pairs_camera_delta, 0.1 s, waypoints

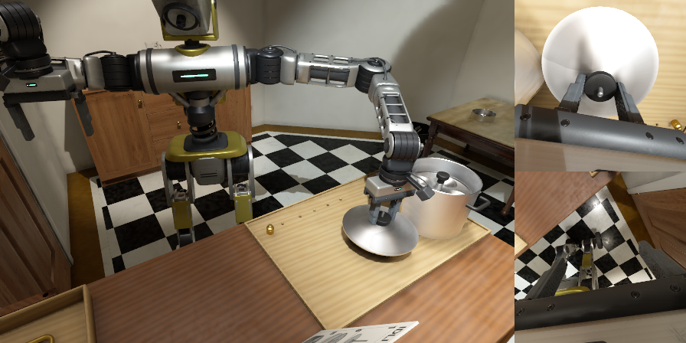R -419 -84 632, 2 84 55, -99 9 -11, 110. L 324 118 776, 2 84 55, -96 16 -22, 45. Base. Camera 638, -2 -84 -55

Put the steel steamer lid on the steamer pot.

R: position x=+0 y=+0 z=+0 | L: position x=-5 y=-24 z=-19 rotation rx=-0.2 ry=+0.2 rz=+0.3 grip=-10 | base forward=+0 left=+0 turn_left=+0.0
